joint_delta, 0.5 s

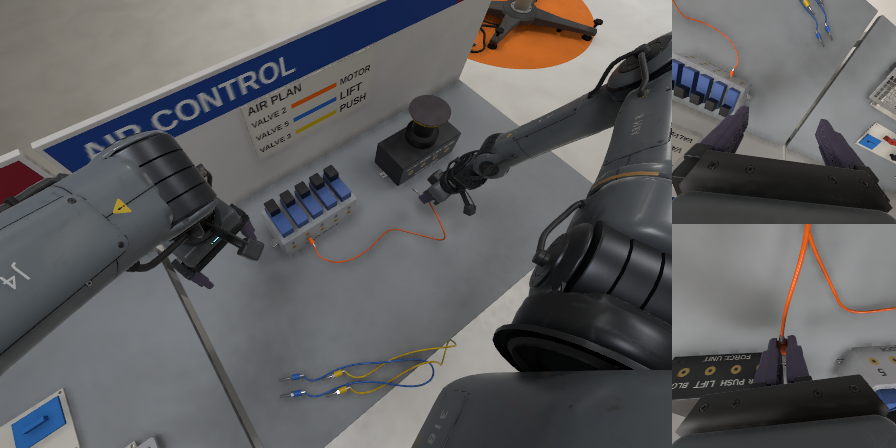R joints -7 93 -59 96 -5 -6 100, 266 -608 86, 33 -5 -94, 14 99 0, 13. L joints 127 -12 -127 88 -45 37 -167, 455 -86 397, 0 0 -100, 0 100 0, 94. Torso joints 604. Base. Camera 197 -50 896, 26 -35 -90, -80 -59 0

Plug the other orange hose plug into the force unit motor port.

R535418530350437539536488 L500500500500500500500500 B500500500
